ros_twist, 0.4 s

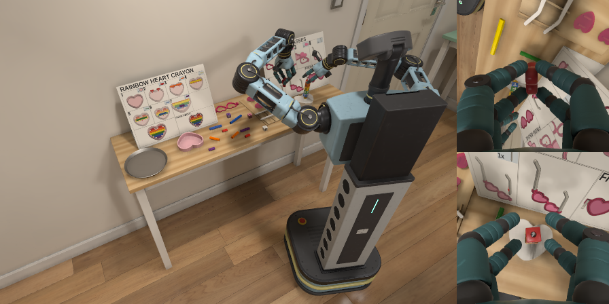R 543 57 161, 56 34 -76, 59 -80 8, 28, tips 19 -22 131, 19 22 131, -19 22 131, -19 -22 131. L 472 211 202, 13 -12 -98, 69 72 0, 7, tips 19 10 131, 19 -13 131, -19 -14 130, -19 11 131. Base. Camera -777 597 923, 73 -6 -68, -11 -99 -4

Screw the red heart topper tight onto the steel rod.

right_twist: {linear: {x: -0.033, y: -0.051, z: -0.028}, angular: {x: 0.30, y: -0.17, z: 0.37}}
right_gripper: {position: 0.035}
right_thumb: {thumb_x: 0.000, thumb_y: -0.008, thumb_z: 0.000}
right_index: {index_x: 0.000, index_y: 0.007, index_z: 0.000}
right_middle: {middle_x: 0.000, middle_y: 0.008, middle_z: 0.000}
right_ring: {ring_x: 0.000, ring_y: -0.006, ring_z: -0.001}
left_twist: {linear: {x: 0.088, y: -0.181, z: 0.010}, angular: {x: 0.00, y: 0.00, z: 0.00}}
left_gripper: {position: 0.000}
left_thumb: {thumb_x: 0.000, thumb_y: 0.000, thumb_z: 0.000}
left_index: {index_x: 0.000, index_y: 0.003, index_z: -0.003}
left_middle: {middle_x: 0.000, middle_y: 0.007, middle_z: -0.004}
left_ring: {ring_x: -0.001, ring_y: -0.003, ring_z: 0.000}
cmd_vel: {linear: {x: 0.000, y: 0.000}, angular: {z: 0.000}}
